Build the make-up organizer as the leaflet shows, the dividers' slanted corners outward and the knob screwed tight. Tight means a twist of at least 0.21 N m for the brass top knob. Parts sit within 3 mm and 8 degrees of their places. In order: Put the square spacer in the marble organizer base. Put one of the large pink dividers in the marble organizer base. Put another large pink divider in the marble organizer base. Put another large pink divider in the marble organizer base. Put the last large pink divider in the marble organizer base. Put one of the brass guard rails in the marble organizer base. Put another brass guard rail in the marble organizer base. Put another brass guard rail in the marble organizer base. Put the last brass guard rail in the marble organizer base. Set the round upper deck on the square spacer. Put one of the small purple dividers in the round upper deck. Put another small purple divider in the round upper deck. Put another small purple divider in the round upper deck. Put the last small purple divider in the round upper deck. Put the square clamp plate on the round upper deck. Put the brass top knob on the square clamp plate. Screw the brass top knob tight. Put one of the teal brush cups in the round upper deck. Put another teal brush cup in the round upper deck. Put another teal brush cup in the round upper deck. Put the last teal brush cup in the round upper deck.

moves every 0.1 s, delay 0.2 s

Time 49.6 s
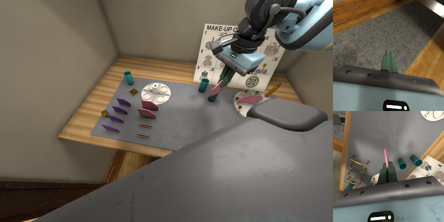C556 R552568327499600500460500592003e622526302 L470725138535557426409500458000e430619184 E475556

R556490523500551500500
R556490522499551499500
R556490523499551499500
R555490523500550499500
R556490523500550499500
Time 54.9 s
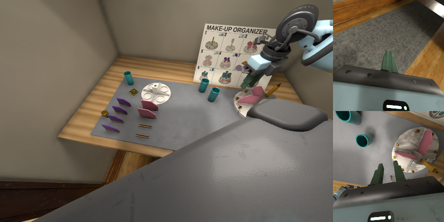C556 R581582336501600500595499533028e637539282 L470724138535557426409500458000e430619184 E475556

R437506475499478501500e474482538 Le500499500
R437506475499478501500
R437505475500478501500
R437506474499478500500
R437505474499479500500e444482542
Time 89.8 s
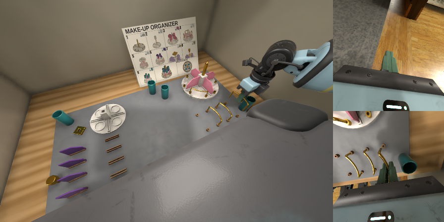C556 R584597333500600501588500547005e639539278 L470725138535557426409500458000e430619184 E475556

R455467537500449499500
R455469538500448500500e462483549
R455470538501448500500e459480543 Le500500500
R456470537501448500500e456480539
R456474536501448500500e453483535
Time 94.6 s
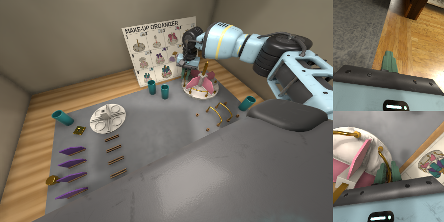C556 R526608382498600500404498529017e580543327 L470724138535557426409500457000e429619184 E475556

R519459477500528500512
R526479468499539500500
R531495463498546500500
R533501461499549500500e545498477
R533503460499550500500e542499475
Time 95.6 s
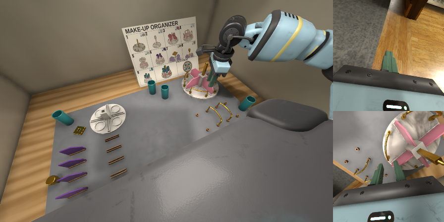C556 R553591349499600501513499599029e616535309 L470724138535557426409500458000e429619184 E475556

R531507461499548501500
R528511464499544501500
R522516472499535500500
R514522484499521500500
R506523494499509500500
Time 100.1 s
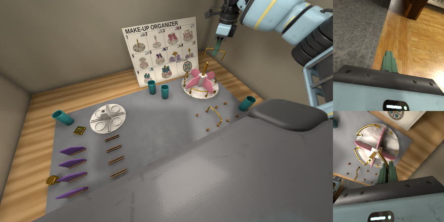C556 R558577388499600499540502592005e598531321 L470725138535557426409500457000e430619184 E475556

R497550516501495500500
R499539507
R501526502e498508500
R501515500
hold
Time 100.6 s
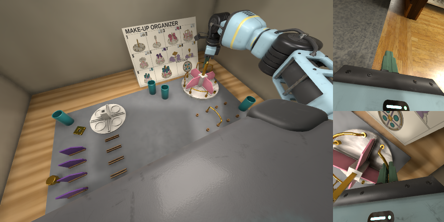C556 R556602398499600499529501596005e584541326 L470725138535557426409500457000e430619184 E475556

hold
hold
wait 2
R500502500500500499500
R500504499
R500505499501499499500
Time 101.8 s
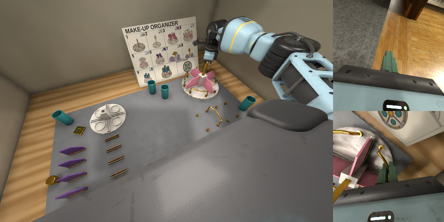C556 R556607398500600500529500596005e585543326 L470724138535557426409500457000e429619184 E475556

R500505500
R500505500
R500505500
hold
R500500500
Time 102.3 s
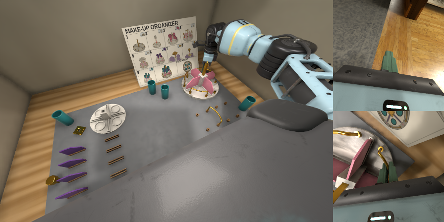C556 R556610398500600500529500596005e584544326 L470724138535557426409500458000e429619184 E475556

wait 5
R500500500500500500512
hold
hold
R500490500
R500475499
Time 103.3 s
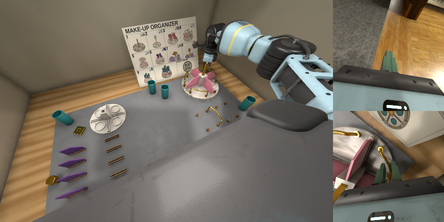C556 R556610398500600500529500596017e584545326 L470724138535557426409500457000e429619184 E475556

R500457495500501500500
R500442489500503500512
R501436480500506500500
R501437472499509500500
R502449461499512500500
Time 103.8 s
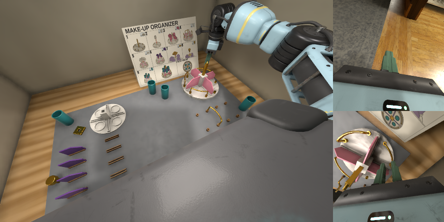C556 R556589394500600501532499595024e589537325 L470724138535557426409500458000e429619184 E475556

R501465450499515500500
R502485443499518500500
R501504437499520500500e540503474
R502521435499520500500
R501529435498520500500
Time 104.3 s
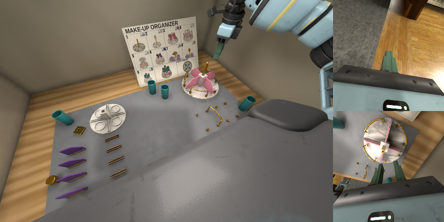C556 R557570370500600501556499583029e607530316 L470724138535557426409500458000e429619184 E475556

R501532436498520501500
R501533436498520501500
R501534439499519500500
R501536443499518500500
R500536456499514501500
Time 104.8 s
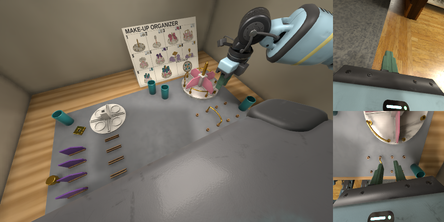C556 R558585336501600501582499557029e625535301 L470724138535557426409500458000e429619184 E475556

R500534474499508501500
R500527489499503500500
R500518496499501500500
R500510499
hold
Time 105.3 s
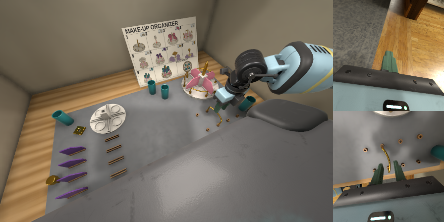C556 R558602319501600500591499542029e630539293 L470724138535557426409500458000e429619184 E475556

hold
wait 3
R500511500
R499522500
R499525500
R499520500
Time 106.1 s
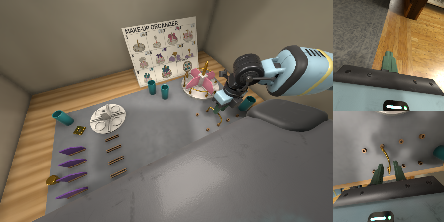C556 R558605320500600500591500542029e630540294 L470724138535557426409500457000e430619184 E475556

R500511500
hold
hold
R500500500500500500471
hold
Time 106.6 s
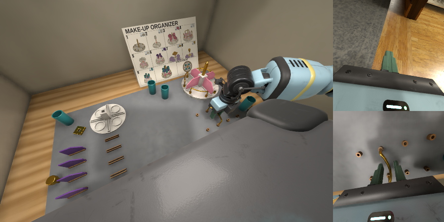C556 R558614320500600500591500542029e629541295 L470724138535557426409500458000e430619184 E475556

hold
hold
hold
hold
R500493500
R500484499
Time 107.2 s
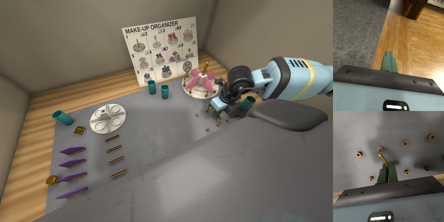C556 R558614320500600500591500542005e629541295 L470724138535557426409500458000e430619184 E475556

R500472499
R500463502500501500500
R504456514500506500500
R509454529500513500500
R515469547499521500500
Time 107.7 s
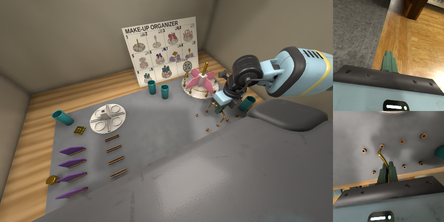C556 R558603320500600500591500541005e630539294 L470724138535557426409500457000e430619184 E475556

R518489561500526500500e490495514
R520499568500529499500e486495518 Le499500500
R520502568501529499500
R518512560501526499500
R516522551501522499500
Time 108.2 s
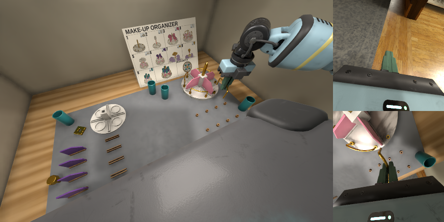C556 R566590346500600499600500503005e626537299 L470725138535557426410500457000e430619184 E475556

R510530532501514499500
R504531514
R501523503501501500500
R501514500
R501506500
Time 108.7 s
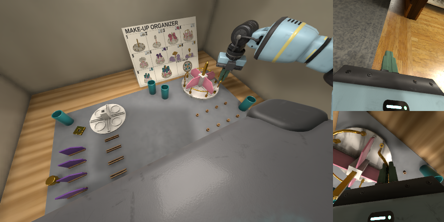C556 R572600367501600499596499471005e619539307 L470724138535557426409500457000e429619184 E475556

hold
hold
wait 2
R499502500
R499504501500500499500
R499505501
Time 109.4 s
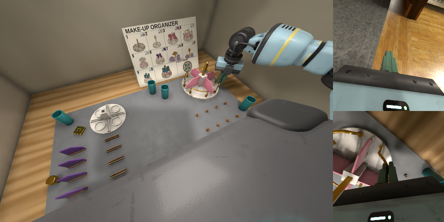C556 R573604367501600500596499471005e619540307 L470724138535557426409500457000e429619184 E475556

R499505501500501499500
R500505500
R500505500
R500505500
R500505500
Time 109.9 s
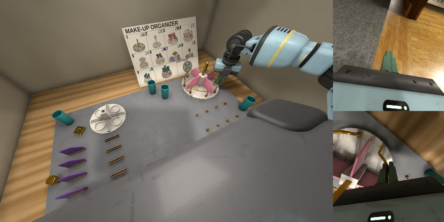C556 R572607368502600500595498470005e618540308 L470724138535557426409500458000e429619184 E475556

R500505500
R500505500
R500505500
R500503500
hold
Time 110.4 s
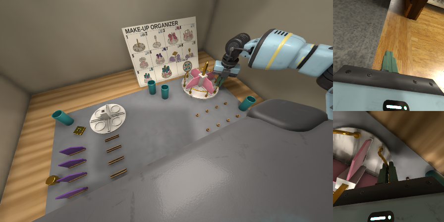C556 R572610368502600500595498470005e618541308 L470724138535557426409500457000e429619184 E475556

hold
R500502500500500500512
hold
R500501500
hold
R500496500
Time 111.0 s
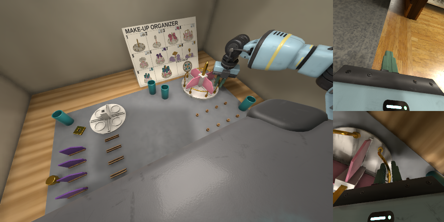C556 R572610368502600500595498470017e618541308 L470724138535557426409500457000e429619184 E475556

R500482500
R498465500
R493448499500499500500e499483502
R487437499500499500534
R478434499500498500500
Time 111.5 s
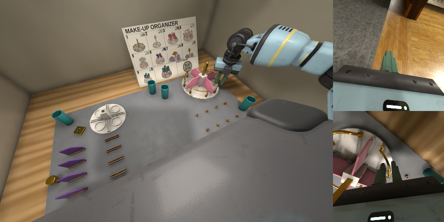C556 R572603368502600500596498470017e618540307 L470724138535557426409500457000e429619184 E475556

R469441499499497500500
R456458500499497500500
R445479500500496500500
R436499499500495500500
R432512499500495500500e455497524
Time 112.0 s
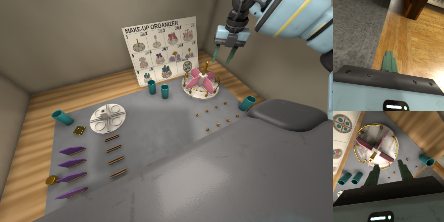C556 R558572368502600500597498474051e610530314 L470724138535557426409500458000e429619184 E475556

R432517500500496501500e452499522
R432517500500496501500e449501519
R431518499500495501500
R431517499500495501500
R433517500500495501500
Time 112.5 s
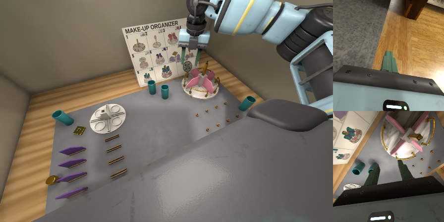C556 R522577367501600500598499482051e585529326 L470724138535557426409500458000e429619184 E475556

R436516500501495501500
R446514499501496501500
R458510500501497501500
R473507501
R485504500500499500500
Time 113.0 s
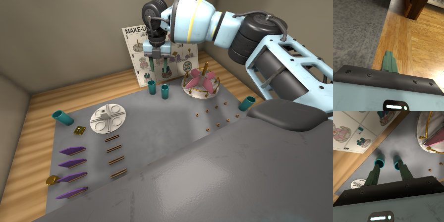C556 R487586366501600500600499491051e555533329 L470725138535557426409500457000e430619184 E475556

R494502500
R498500500
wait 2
B499500501
B496501510
B491502525
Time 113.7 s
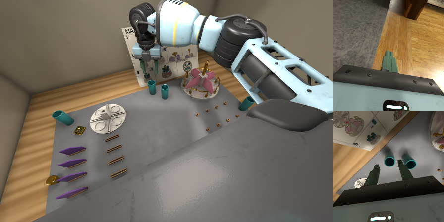C556 R479588367500600500600500493051e545534328 L470725138535557426409500457000e430619184 E475556

B484503541
B478504554
B475505563
B473505568
B472505569
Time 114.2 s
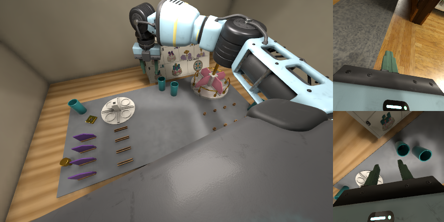C556 R479588366500600500600500493051e546534328 L470724138535557426409500457000e430619184 E475556

B474505566
B477504558
B482503547
B488502532
B494501516
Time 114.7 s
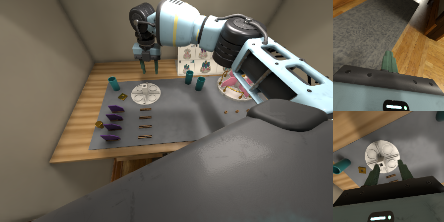C556 R479587367500600500600500493051e546534328 L470725138535557426409500458000e430619184 E475556

hold
hold
hold
hold
hold
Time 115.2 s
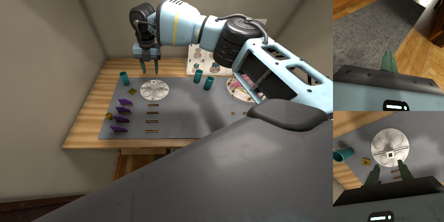C556 R479588367500600500600500493051e546534328 L470725138535557426409500458000e430619184 E475556

R502512501
R504523501
R504527501
R503523501
R502516501500501500500
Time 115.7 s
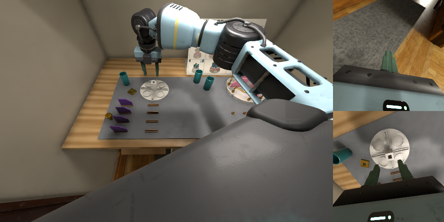C556 R480592367500600500600500493051e546537328 L470725138535557426409500458000e430619184 E475556

R501509501
hold
R500501500
hold
hold
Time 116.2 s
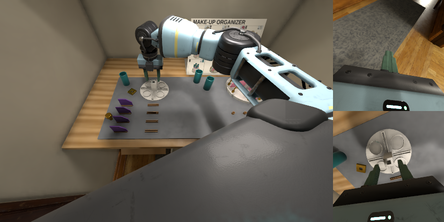C556 R481600367500600500600500492051e547540328 L470725138535557426409500458000e430619184 E475556

hold
R501511500
R501520500501500501500
R501522501
R501516501
R500510500
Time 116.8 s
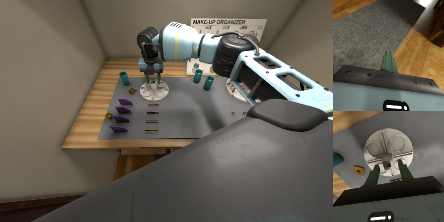C556 R481605367500600500600500493051e547543328 L470725138535557426409500457000e430619184 E475556

hold
R500500500
R500500500500500500460
R500500500500500500460
R500500500500500500460
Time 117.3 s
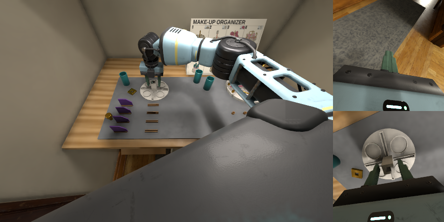C556 R481609367500600501600501492051e547545328 L470725138535557426409500458000e430619184 E475556

R500500500500500500469
hold
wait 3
R500485500
R501468500
R505449500500501500500
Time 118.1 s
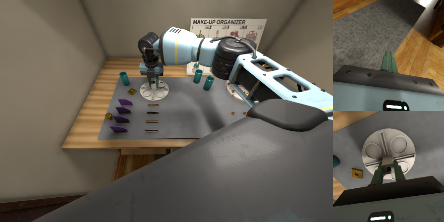C556 R481609367500600500600500492027e547545328 L470725138535557426409500457000e430619184 E475556

R513443499500503500500
R532450500500509500500
R551468500499516500500
R563480501499519500500
R567485501499520500500
